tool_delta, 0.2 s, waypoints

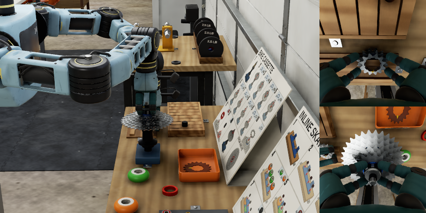R -46 551 1407, 0 100 0, -1 0 -100, 17, tips 19 -17 109, 19 17 109, -19 16 109, -19 -16 109. L -37 669 1601, 0 100 0, -1 0 -100, 50, tips 19 33 116, 19 -33 117, -19 -33 116, -19 34 117. Base. Camera 682, -1 35 94, 100 2 0

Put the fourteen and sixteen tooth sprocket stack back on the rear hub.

R500500501500500500485t500502499i500496498m500495498r500504498 L500500502500500500493t500494495i500506495m500506495r500494495 B500500500
